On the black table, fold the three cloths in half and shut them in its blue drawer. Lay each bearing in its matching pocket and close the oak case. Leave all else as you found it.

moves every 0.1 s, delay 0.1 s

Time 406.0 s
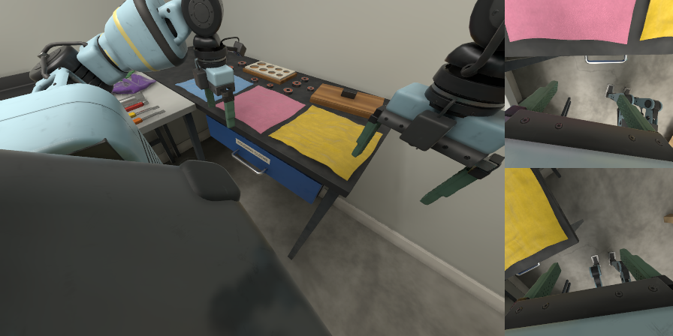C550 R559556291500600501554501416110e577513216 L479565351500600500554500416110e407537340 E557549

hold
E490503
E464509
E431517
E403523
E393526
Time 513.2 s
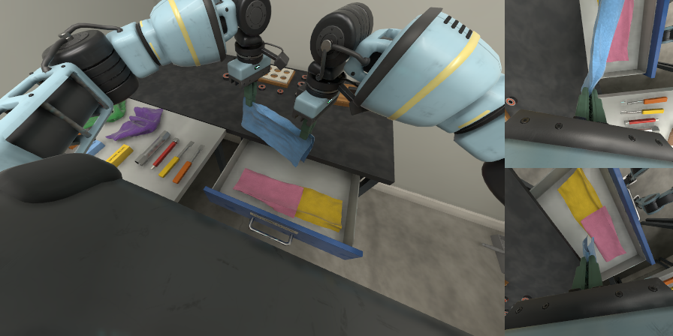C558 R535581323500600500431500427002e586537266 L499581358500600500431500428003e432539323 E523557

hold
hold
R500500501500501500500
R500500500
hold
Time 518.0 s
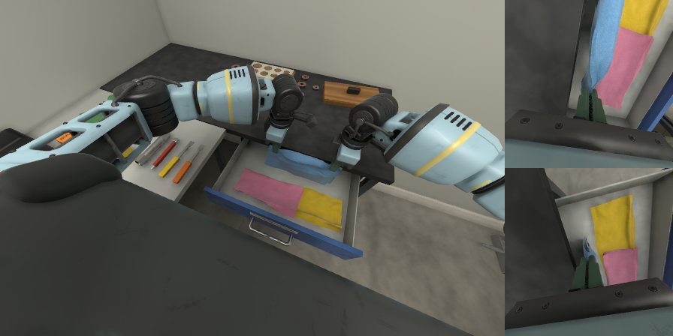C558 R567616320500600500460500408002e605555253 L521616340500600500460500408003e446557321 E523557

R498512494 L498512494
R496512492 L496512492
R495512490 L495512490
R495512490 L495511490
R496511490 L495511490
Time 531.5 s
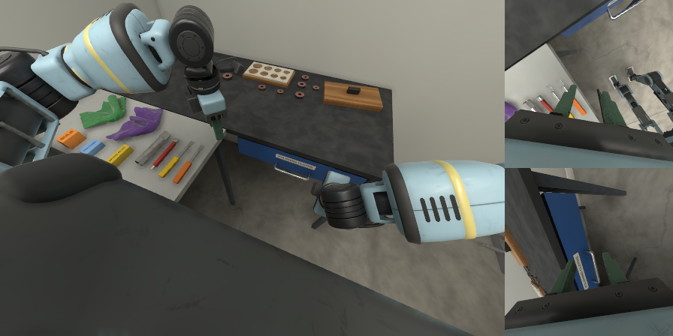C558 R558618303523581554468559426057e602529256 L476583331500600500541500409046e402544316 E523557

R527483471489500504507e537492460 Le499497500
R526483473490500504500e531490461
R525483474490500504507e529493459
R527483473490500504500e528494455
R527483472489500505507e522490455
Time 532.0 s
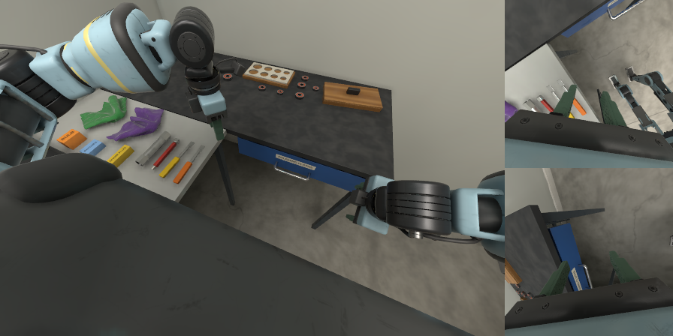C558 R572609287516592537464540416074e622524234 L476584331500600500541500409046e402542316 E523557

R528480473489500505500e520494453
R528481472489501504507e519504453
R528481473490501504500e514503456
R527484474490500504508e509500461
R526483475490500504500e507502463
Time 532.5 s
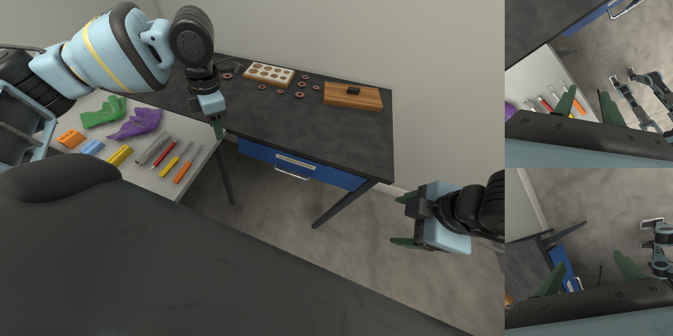C558 R587598272508598519461520410095e632522208 L476583331500600500541500409046e401542316 E523557

R524484477491500504507e506510467
R522485479492500503500
R520488481492500503507
R517489485493500502500
R512491488495500501500
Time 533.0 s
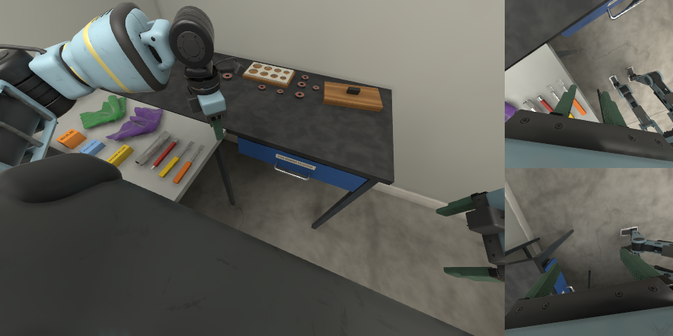C558 R600590260501600503460503408110e635526191 L476583331500600500541500409046e401543316 E523557

R507495494
R502499498499500500500
hold
hold
hold
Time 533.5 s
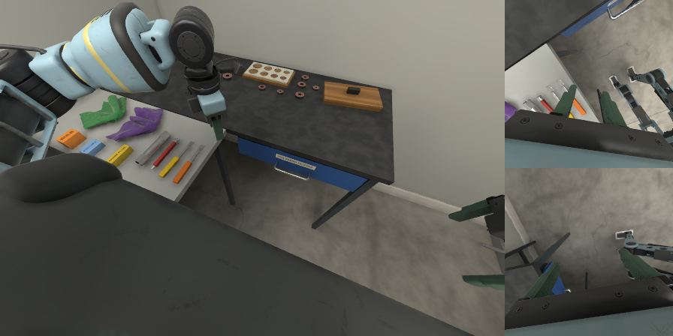C558 R602589257500600500460500408110e635526188 L476583331500600500541500409046e401543316 E523557

B505500500
B514499499
R501501502 B524499498
B533499498
B541498497
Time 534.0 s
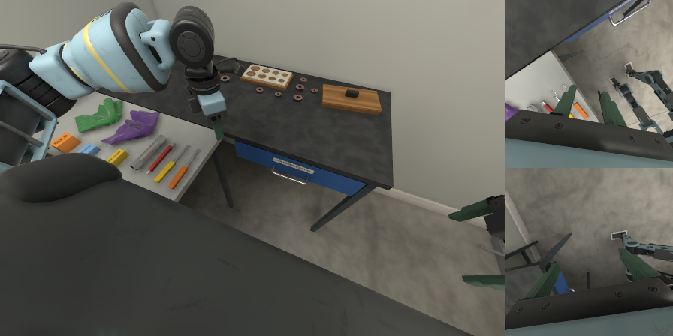C558 R602589257500600500460500408110e634526187 L476583331500600500541500409046e401543315 E523557

B549498497
B555497496
B560497496
B564497496
B567497496
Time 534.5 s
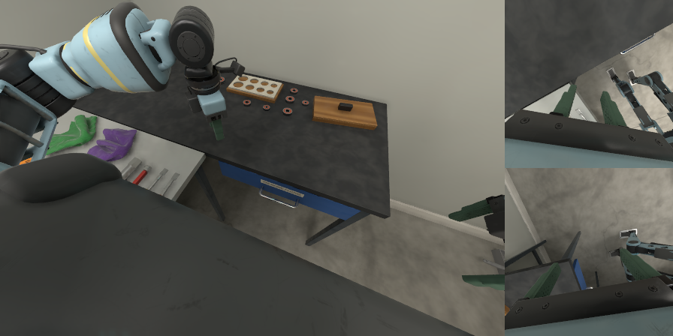C558 R602589257500600500460500408110e633526185 L476583331500600500541500409046e400543313 E523557

B568497495
B568497495
B566497495
B563497496
B559497496
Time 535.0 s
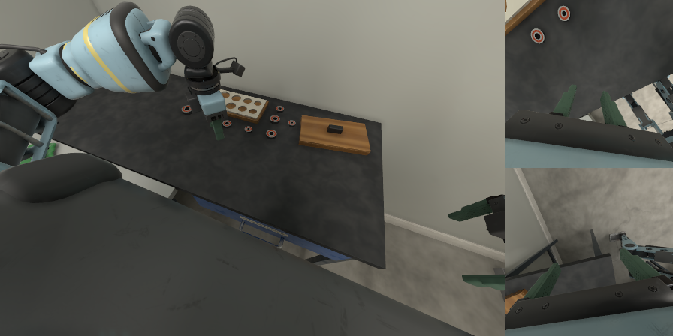C558 R602589257500600500460500408110e633526185 L476583331500600500541500409046e400542312 E523557

B553497496
B546498497
B539498498
B531499498
B521499498
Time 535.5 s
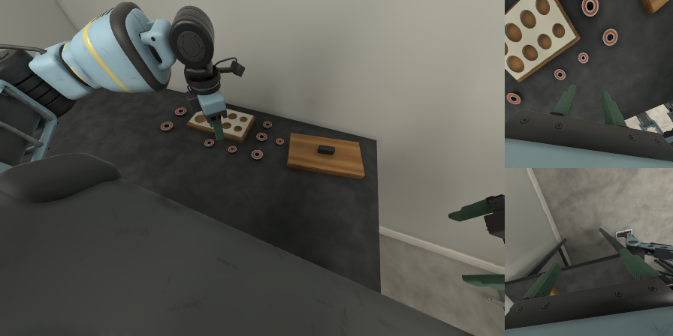C558 R602589257500600500460500408110e634526186 L476584331500600500541500409046e401542314 E523557

B511499499
hold
hold
hold
hold
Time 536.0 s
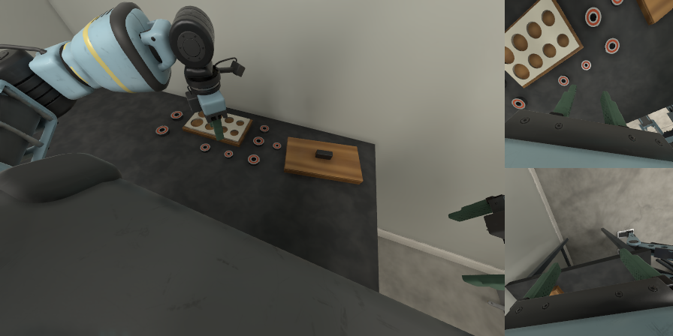C558 R602589257500600500460500408110e635526188 L476583331500600500541500409046e402543316 E523557

hold
hold
hold
L501506501
L502512502
L502517503
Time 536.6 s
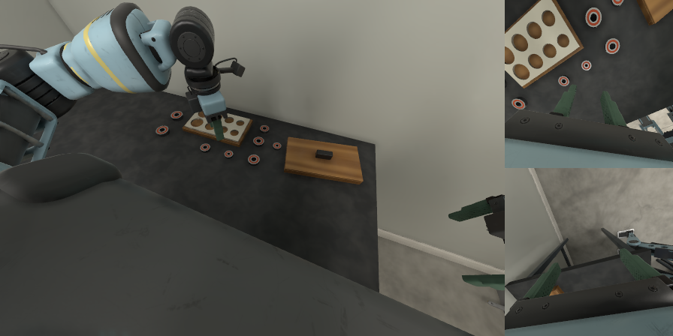C558 R602589257500600500460500408110e635526188 L476584331500600500541500409046e402543316 E523557

L502519504
L503523505
L504524505500500500497
L503524504
L503523505
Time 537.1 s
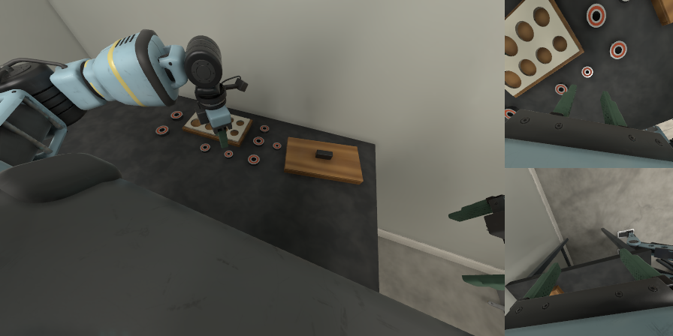C558 R602589257500600500460500408110e635526188 L477596334500600500541500409043e403548316 E523557

L503522505
L503520504
L502517503
L502513502
hold
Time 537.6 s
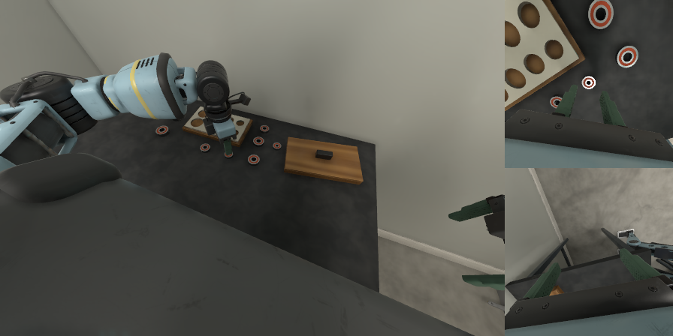C558 R602589257500600500460500408110e635526188 L479607336500600500541500409043e405553316 E523557

hold
L500500500
hold
L500501500
L500505500e499498500
L501509500500500500497
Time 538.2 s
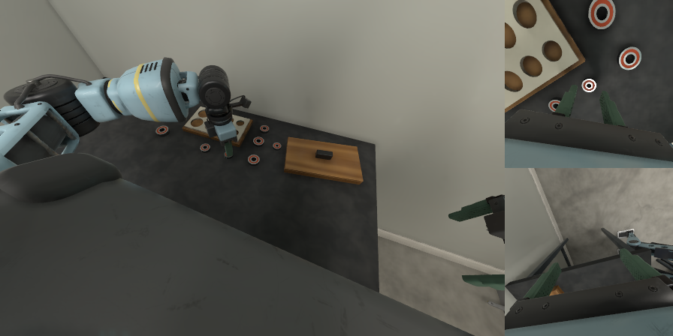C558 R602589257500600500460500408110e635526188 L479609336500600500541500409043e405554316 E523557

L501512501
L501514501
L500513500
L500509500
L500504500
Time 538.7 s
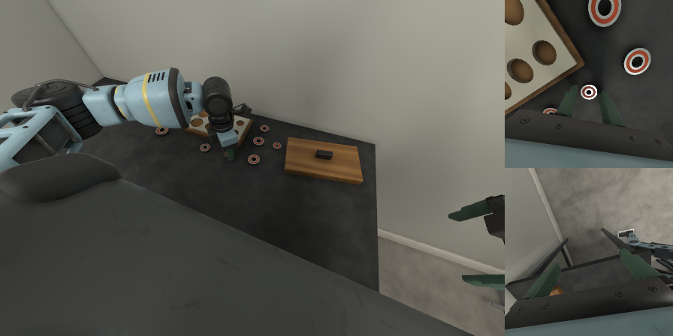C558 R602589257500600500460500408110e635526188 L479616336500600500541500409040e406556316 E523557

hold
hold
L500500500500500500495
hold
L500500500500500500495
hold
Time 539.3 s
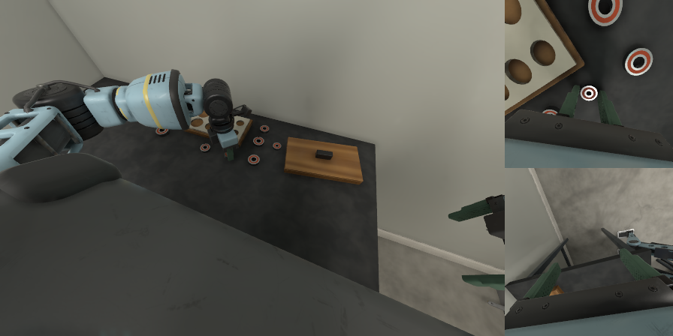C558 R602589257500600500460500408110e635526188 L479616337500600500541500409035e406556316 E523557

L500500500500500500495
hold
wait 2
L500495501500500500495
L500490502
L501487502
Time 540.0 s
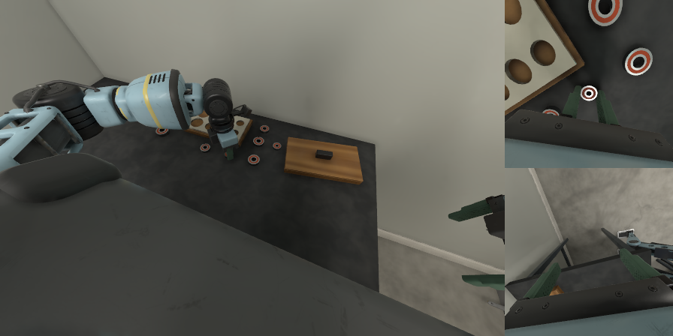C558 R602589257500600500460500408110e635526188 L479616337500600500541500409029e406556316 E523557

L501485503
L501486504
L501489505
L502493511
L503495520
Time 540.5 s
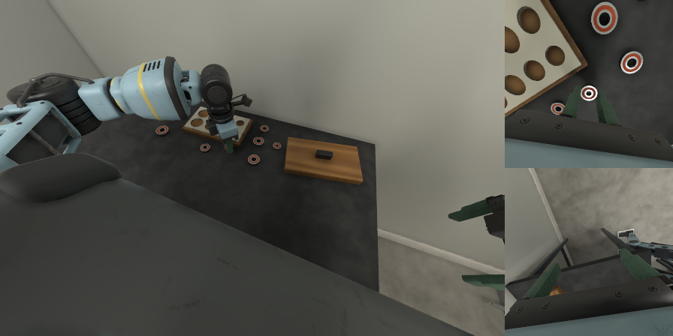C558 R602589257500600500460500408110e635526188 L480609338500600500541500409029e406553317 E523557

L505497528
L506498533
L506498531e516495506
L505499525
L503500517
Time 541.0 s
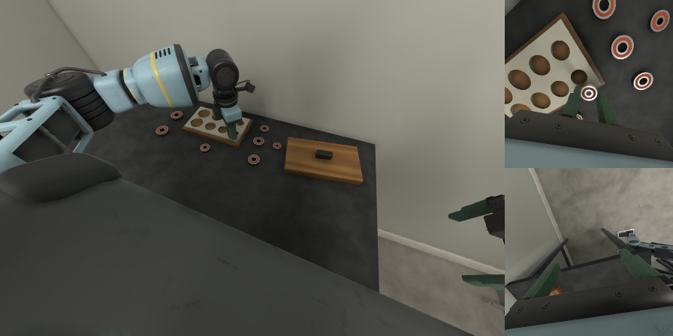C558 R602589257500600500460500408110e635526188 L483607353500600499541499409029e414552319 E523557

L502502510
L501503506
L501503504
L500502502
hold
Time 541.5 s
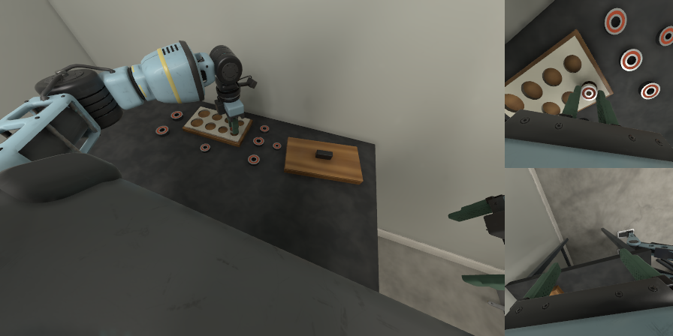C558 R602589257500600500460500408110e635526188 L484607359500600500541500409029e417552320 E523557

hold
hold
L500501499
L500502499
L500504499
L500504499
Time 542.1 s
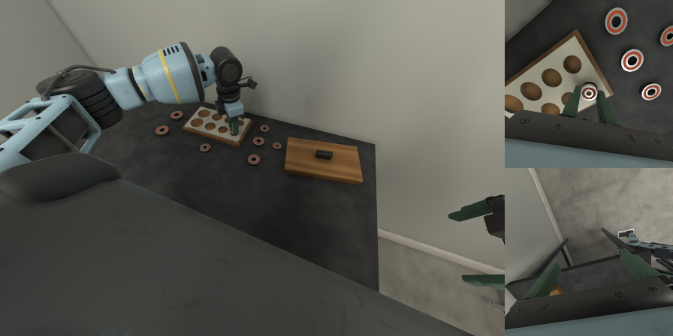C558 R602589257500600500460500408110e635526188 L484608359500600500541500409029e417552320 E523557

L500504499
hold
L500501500
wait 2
L501501500
L501502500
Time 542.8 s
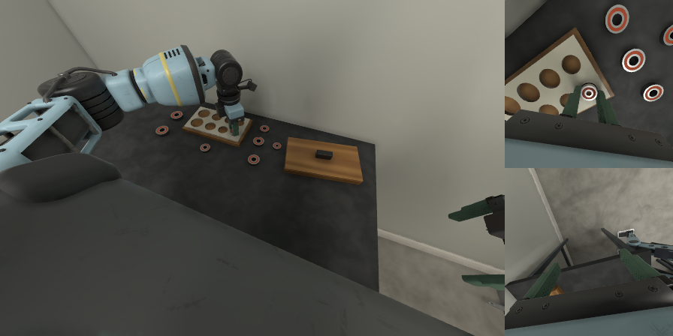C558 R602589257500600500460500408110e635526188 L484610358500600500541500409029e417553320 E523557

L500503500
L500503500
L500503500
L500502500
L500501500
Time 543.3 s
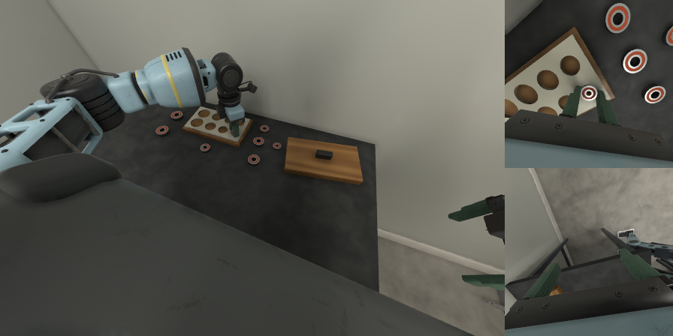C558 R602589257500600500460500408110e635526188 L484611358500600500541500409029e417554320 E523557

hold
hold
hold
L500500500500500500510
L500500500500500500506
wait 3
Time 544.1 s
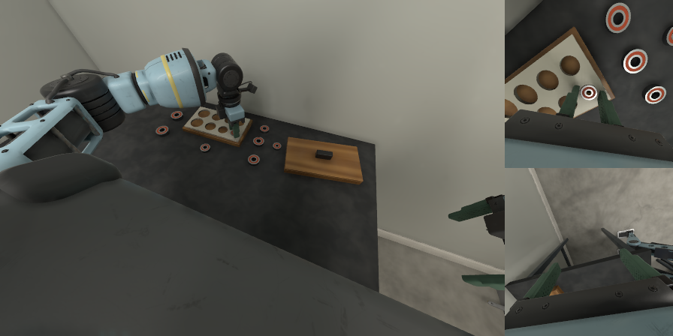C558 R602589257500600500460500408110e635526188 L484611358500600500541500409035e417554320 E523557

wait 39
L501496500
L501491500
L502488500
L503490499
L509494497
L516497494500500500503
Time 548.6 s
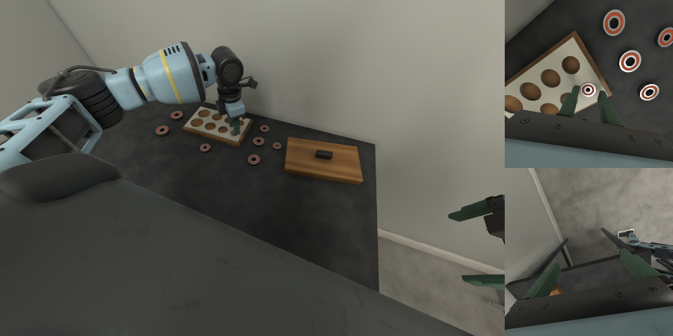C558 R602589257500600500460500408110e635526188 L485607358500600500541500409035e418552320 E523557

L526498491
L535498489500500500503
L541499487e533498505
L545499485
L544499485
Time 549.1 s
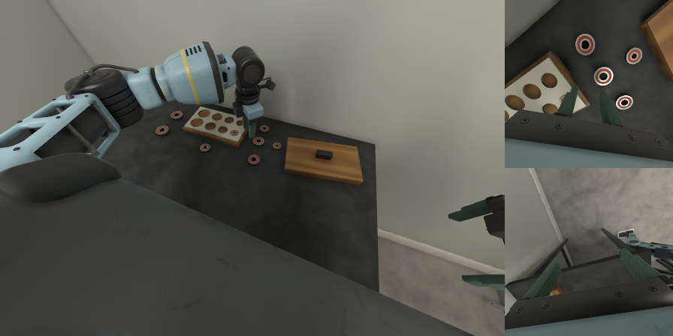C558 R602589257500600500460500408110e635526188 L500606353500600500541500409039e430552322 E523557

L540500487
L532500490500500500503
L523500492
L514503495
L508507497
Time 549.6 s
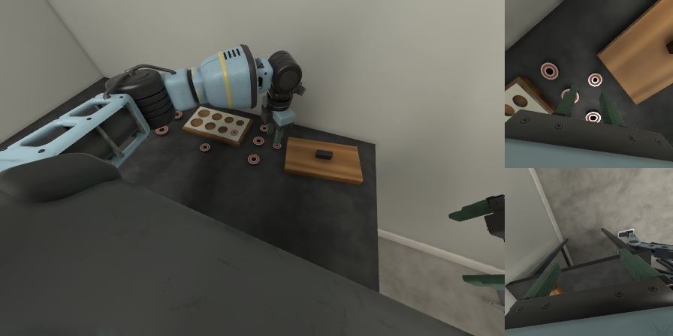C558 R602589257500600500460500408110e635526188 L519606346499600500541500409042e447553322 E523557

L505509498
L503509499
L501505500
hold
hold
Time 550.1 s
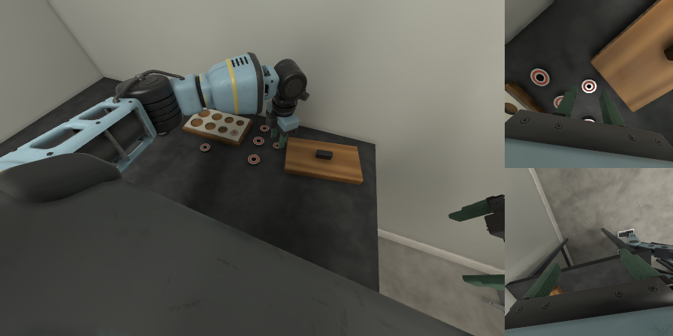C558 R602589257500600500460500408110e635526188 L522610345499600500541500409042e449555321 E523557

L500504500
L501508500500500499497
L501511500
L500512500500500500497e501502499
L500511500
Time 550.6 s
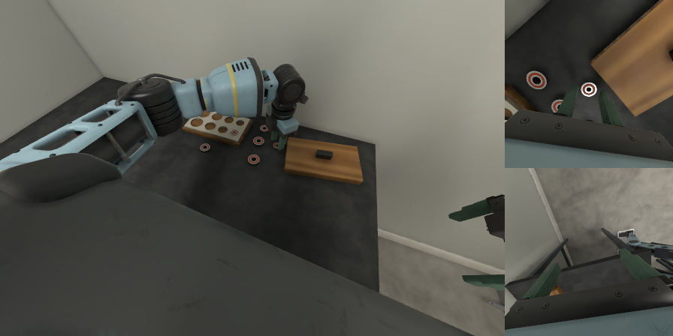C558 R602589257500600500460500408110e635526188 L522613346500600500541500409038e449556321 E523557

L501507500
L500504500
hold
hold
L500500500500500500495
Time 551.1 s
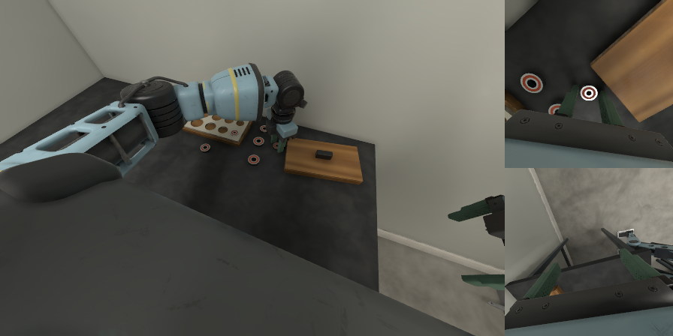C558 R602589257500600500460500408110e635526188 L523616346500600500541500409038e450557320 E523557

hold
L500500500500500500495
hold
L500500500500500500495
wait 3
L500494500
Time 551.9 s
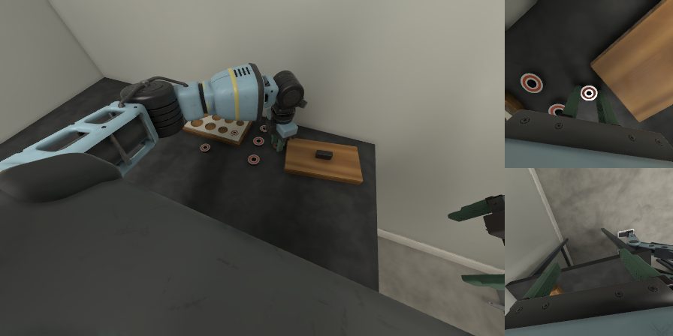C558 R602589257500600500460500408110e635526188 L523616346500600500541500409029e450557320 E523557

L499488501
L498484502
L498484501
L498486501
L497489503
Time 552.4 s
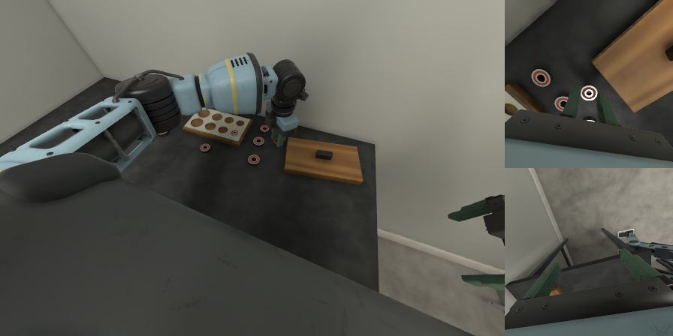C558 R602589257500600500460500408110e635526188 L522609346500600500541500409029e449555321 E523557

L494493506
L489496508
L482498513
L476499518
L472500521
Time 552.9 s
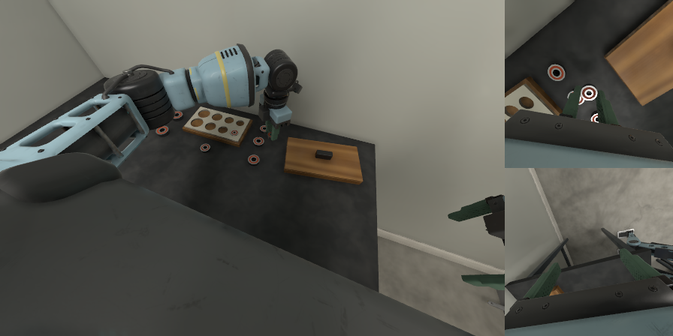C558 R602589257500600500460500408110e635526188 L516606351500600500541500409029e445553322 E523557

L469500523e479495502
L468499524
L468499524
L470499523
L473500521501500501500
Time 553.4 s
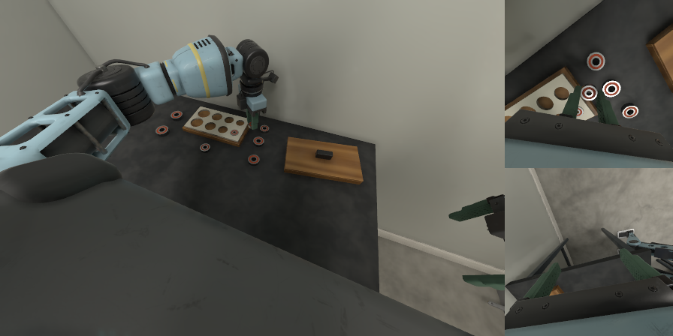C558 R602588257500600500460500408110e635526188 L499606364500600499541499409029e434551323 E523557

L479499516
L484500512
L490502508
L494504504
L496505503
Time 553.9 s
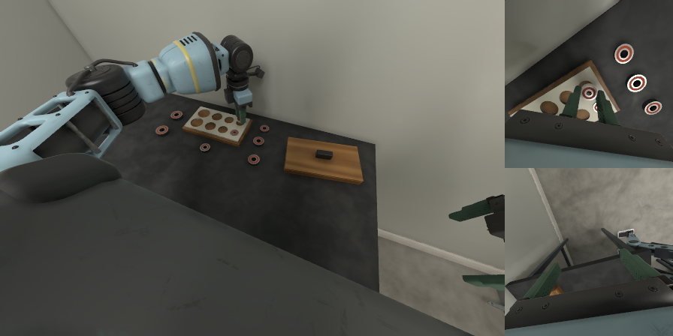C558 R602588257500600500460500408110e635526188 L490606371500600500541500409029e430551322 E523557

L497505502
hold
hold
L500500500
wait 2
L500502500
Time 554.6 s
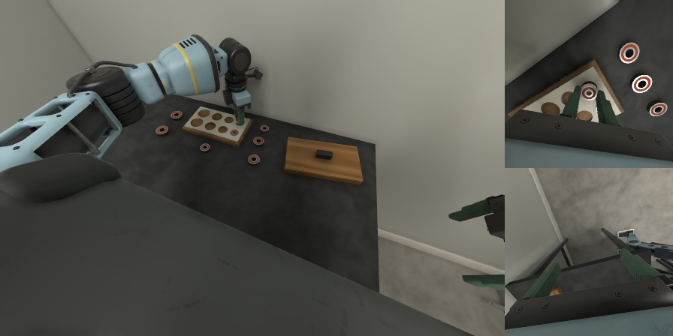C558 R602588257500600500460500408110e635526188 L489608371500600500541500409029e429552322 E523557

L500503500
L501504500
L501503500
L500503500
L500503500
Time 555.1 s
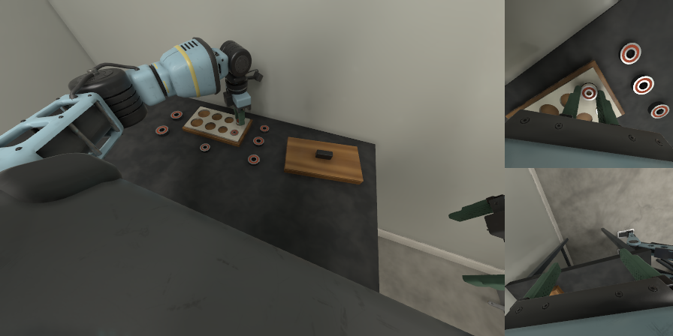C558 R602588257500600500460500408110e635526188 L489609371500600500541500409029e430553322 E523557

L500504500
L500503500
L500502500
L500502500
hold
